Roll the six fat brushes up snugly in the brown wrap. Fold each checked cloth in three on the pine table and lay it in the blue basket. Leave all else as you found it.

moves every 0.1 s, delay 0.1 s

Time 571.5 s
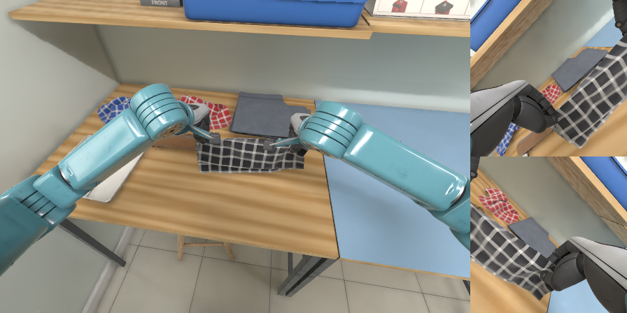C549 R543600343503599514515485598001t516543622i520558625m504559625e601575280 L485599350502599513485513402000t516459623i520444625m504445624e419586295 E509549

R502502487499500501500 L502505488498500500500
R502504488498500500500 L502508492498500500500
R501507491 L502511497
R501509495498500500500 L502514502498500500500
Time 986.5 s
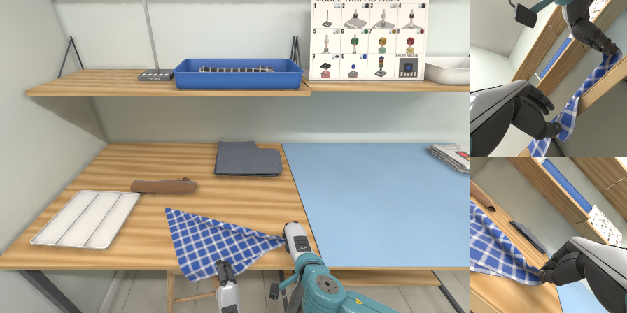C534 R543638348500581558499442581000t513541625i520550625m504548625e604604259 L497648327477543588511591459030t515475624i521431626m504431625e450618253 E500534

L499500496m500498500
L499501495501500501500t500504500i500496500m500497500
L500502495i500497500
L500503495t500505500i500495500m500495500
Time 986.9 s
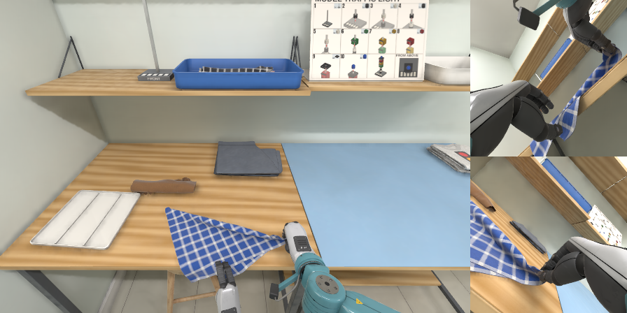C534 R543638348500581558499442581000t513541625i520550625m504548625e604604259 L497649325477542588510591460039t515480624i521426626m504426625e449618252 E500534

L500502494t500503500i500498500m500498500
L500502494501500500500t500505500i500495500m500495500
L500503495t500503500i500498500m500498500
L500504498t500506500i500494500m500494500
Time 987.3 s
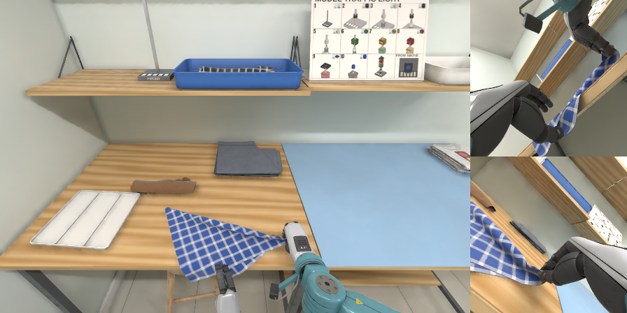C534 R543638348500581558499442581000t513541625i520550625m504548625e604604259 L497650323477541588510591461048t515484624i521422626m504422625e450618251 E500534

L499504500t500502500i500498500m500498500
L499504501t500507500i500493500m500493500
L500505501t500503500i500498500m500498500
L500505501t500507500i500493500m500493500
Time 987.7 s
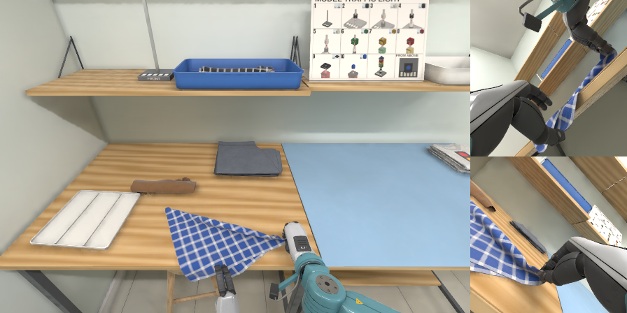C534 R543638348500581558499442581000t513541625i520550625m504548625e604604259 L497652323477541588510591461059t515490625i521416626m504416625e451618251 E500534

L500505501t500503500i500498500m500498500
L499505502t500507500i500493500m500493500
L500504502t500504500i500497500m500497500
L500504501t500508500i500492500m500492500
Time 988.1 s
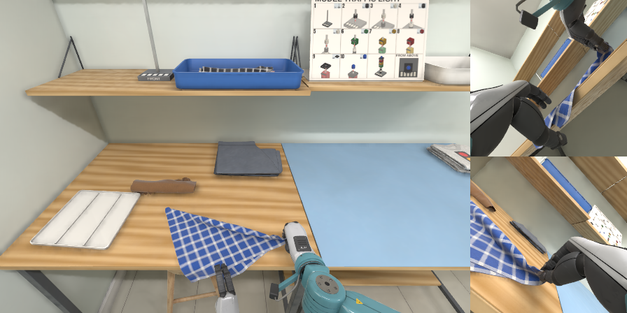C534 R543638348500581558499442581000t513541625i520550625m504548625e604604259 L497653323477541588510591461070t515496625i521410626m504411626e452618251 E500534

L500504500
hold
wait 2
L500500501m500499500
L499500503
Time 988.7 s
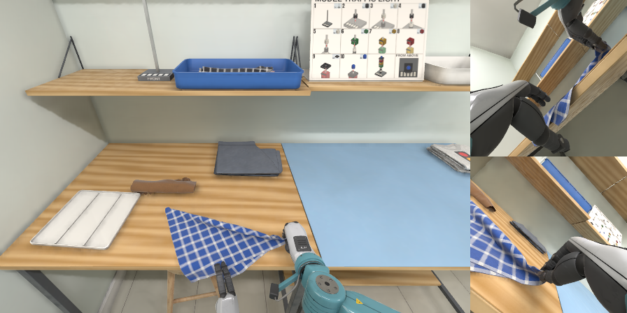C534 R543638348500581558499442581000t513541625i520550625m504548625e604604259 L497654323477541588510591461082t515502625i521405626m504405626e453618251 E500534

L499500505501501500500
L499500506502501501500t500501500i500498500
L500500506t501496501i500501500m500501500
L500500506501501500500t501500500i500500499m500500499
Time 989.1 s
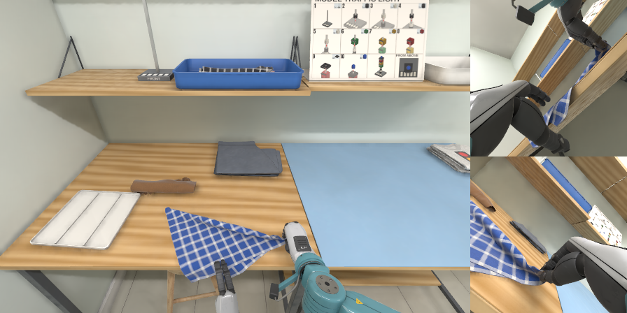C534 R543638348500581558499442581000t513541625i520550625m504548625e604604259 L497654325477539589509592462083t515502625i521404626m504404626e454618252 E500534

L500500506502501500500t500497500i500501500m500501500
L499500506t500501499
L500500505501501500500
L500500505501501501500i500499500
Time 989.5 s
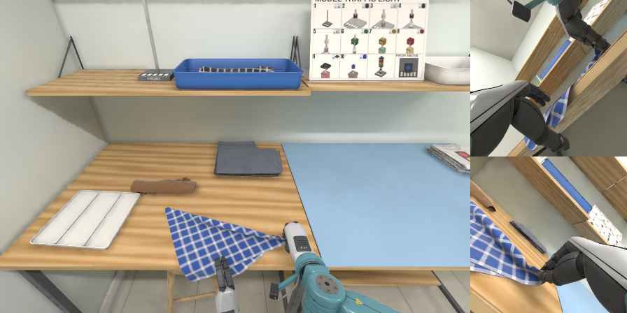C534 R543638348500581558499442581000t513541625i520550625m504548625e604604259 L496654328478537590509593464081t515500624i521405626m504405625e455617254 E500534

L500501505502501501500i500501500
L500501506502501500500
L500500506502501500500
L500500506
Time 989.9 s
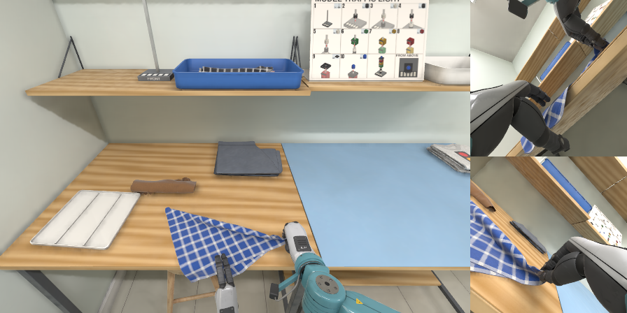C534 R543638348500581558499442581000t513541625i520550625m504548625e604604259 L496655330479535591508594466081t515501624i521406626m504405625e457616255 E500534

L500500506501501500500
L499500505501501500500t500497501i500501500m500502500
Lt500496501i499500500m500501500
L500499500501500501500t500492501i500503500m500502500
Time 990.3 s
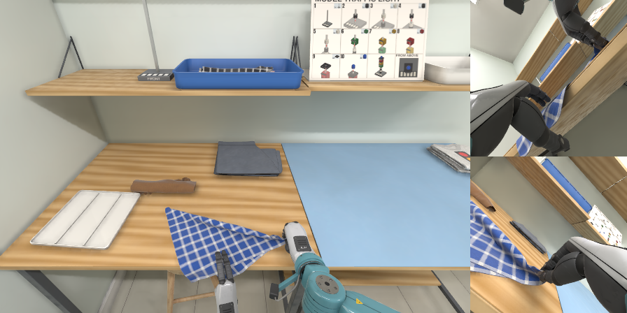C534 R543638348500581558499442581000t513541625i520550625m504548625e604604259 L496654333480533592507594468078t515499625i521406626m504406625e458616256 E500534

L500497499t500497500m500504500
L500497498i500503500m500505500
L500497498t500499500i500503500m500505500
L501497498t500498500i500503500m500505500
